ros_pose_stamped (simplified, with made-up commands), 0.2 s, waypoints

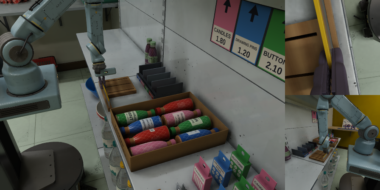R 392 30 45, -1 -42 -91, -100 4 0, 3. Camera 232 -980 641, 29 79 -54, 94 -35 -1
pose: {position: {x: 0.3917, y: 0.0297, z: 0.0454}, orientation: {x: 0.678, y: -0.703, z: 0.151, w: 0.155}}
gripper: {position: 0.0028}

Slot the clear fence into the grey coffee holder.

pose: {position: {x: 0.3917, y: 0.0296, z: 0.0584}, orientation: {x: 0.678, y: -0.703, z: 0.151, w: 0.154}}
gripper: {position: 0.0000}
